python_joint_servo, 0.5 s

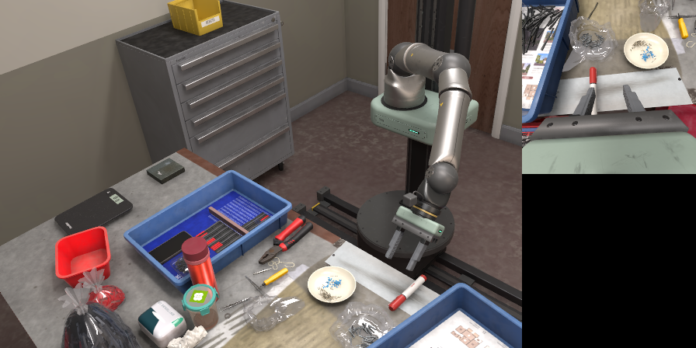R joints -58 69 -36 56 -1 30 53, 703 462 75, 69 -1 -72, -1 -100 0, 51. Torso joints 453. Base. Camera 1470 980 1001, -49 -66 -57, -74 66 -13
arm.servo_j([-1.010, 1.198, -0.622, 0.980, -0.018, 0.520, 0.932])
arm.gripper.move(0.051)
torso.move(0.453)
base.move(0.000, 0.000, 0.000)

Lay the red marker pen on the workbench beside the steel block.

arm.servo_j([-1.004, 1.326, -0.632, 0.757, -0.011, 0.633, 0.996])
